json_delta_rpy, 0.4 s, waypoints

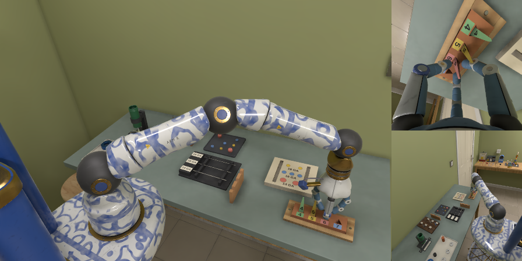R 409 -513 873, -2 2 -100, 100 5 -2, 24, tips 0 -20 147, 17 10 146, -17 10 146. Base. Camera -256 -523 1589, 69 47 -56, 51 -86 -10

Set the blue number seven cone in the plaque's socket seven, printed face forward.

{"arm": {"position": {"x": 1.5, "y": 6.2, "z": 37.1}, "grip": 0.22, "thumb": {"thumb_x": 0.0, "thumb_y": -4.0, "thumb_z": 0.0}, "index": {"index_x": 3.9, "index_y": 2.7, "index_z": 0.1}, "middle": {"middle_x": -3.9, "middle_y": 2.3, "middle_z": 0.1}}, "base": {"forward": -0.1, "left": 0.1, "turn_left": 0.0}}
